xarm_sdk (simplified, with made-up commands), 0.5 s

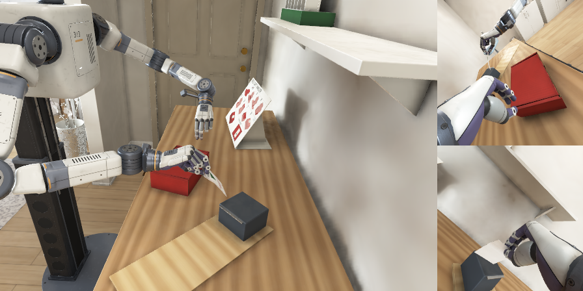R 548 -228 1015, 77 1 -64, 63 16 76, 0, tips 15 41 123, 22 51 125, 5 52 124, -10 43 56, -22 42 51. L 508 139 956, 0 -17 -99, 2 98 -17, 10, tips 15 -35 124, 23 -59 126, 6 -59 125, -10 -40 66, -21 -39 60. Camera 574 -954 1485, 2 89 -46, 100 1 6
right.set_servo_cartesian([548.1, -228.4, 1015.2, 129.9, 6.6, 96.5])
right.set_gripper_position(0)
right.move_thumb(15.0, 40.9, 123.4)
right.move_index(22.2, 51.5, 124.7)
right.move_middle(5.5, 51.8, 124.0)
right.move_ring(-10.0, 42.8, 56.0)
right.move_little(-21.8, 41.6, 50.5)
left.set_servo_cartesian([508.0, 139.4, 955.9, -170.1, 0.1, 178.7])
left.set_gripper_position(86)
left.move_thumb(14.9, -34.5, 124.0)
left.move_index(23.4, -59.1, 125.7)
left.move_middle(5.9, -59.3, 125.5)
left.move_ring(-9.9, -40.0, 66.2)
left.move_little(-21.3, -39.2, 59.6)

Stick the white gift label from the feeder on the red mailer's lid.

right.set_servo_cartesian([490.0, -161.5, 1013.8, 128.4, 6.2, 74.1])
right.move_thumb(16.5, 53.5, 118.8)
right.move_index(21.4, 43.4, 121.0)
right.move_middle(5.7, 46.5, 121.2)
right.move_ring(-10.4, 42.3, 56.2)
right.move_little(-21.2, 40.8, 51.0)
left.set_servo_cartesian([508.1, 140.0, 955.8, -170.1, 0.1, 178.7])
left.set_gripper_position(88)
left.move_thumb(14.9, -34.3, 124.1)
left.move_index(23.4, -58.6, 125.5)
left.move_middle(5.9, -58.9, 125.3)
left.move_ring(-10.0, -40.0, 66.5)
left.move_little(-20.6, -39.2, 59.5)
